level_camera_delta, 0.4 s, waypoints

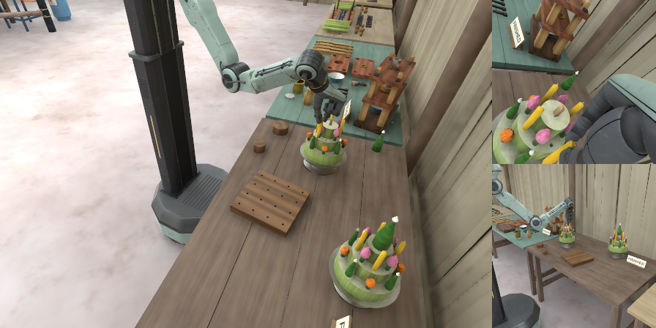R 302 569 912, -1 100 0, 91 1 41, 0, tips 19 43 149, 21 69 151, 8 53 78, -14 51 69. Base. Camera 847, 2 66 75, 100 -2 0

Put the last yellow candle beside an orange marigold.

R540500512501486499500t501507498i501492498m500500500r500500500 B500500500
